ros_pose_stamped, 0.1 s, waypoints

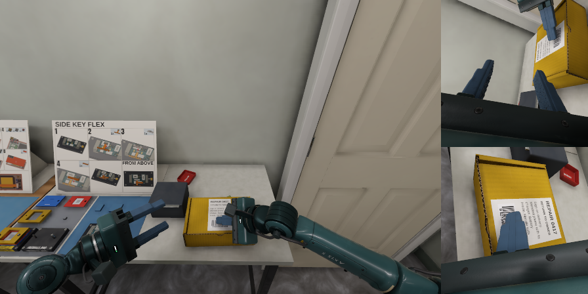R 437 -2 87, 42 64 -65, 84 0 54, 0. L 384 147 186, 65 -75 -13, -20 -1 -98, 60. Base. Camera 117 0 570, 83 0 -56, 0 -100 0
right_pose: {position: {x: 0.4371, y: -0.0017, z: 0.0868}, orientation: {x: -0.571, y: -0.706, z: -0.417, w: 0.043}}
right_gripper: {position: 0.0000}
left_pose: {position: {x: 0.3838, y: 0.1467, z: 0.1859}, orientation: {x: -0.318, y: 0.681, z: -0.634, w: 0.182}}
left_gripper: {position: 0.0597}
base: {forward: 0.0000, left: 0.0000, turn_left: 0.000}

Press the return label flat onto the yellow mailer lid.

right_pose: {position: {x: 0.4364, y: -0.0021, z: 0.0797}, orientation: {x: -0.577, y: -0.705, z: -0.409, w: 0.044}}
right_gripper: {position: 0.0002}
left_pose: {position: {x: 0.3848, y: 0.1469, z: 0.1856}, orientation: {x: -0.318, y: 0.680, z: -0.636, w: 0.180}}
base: {forward: 0.0002, left: -0.0003, turn_left: 0.000}
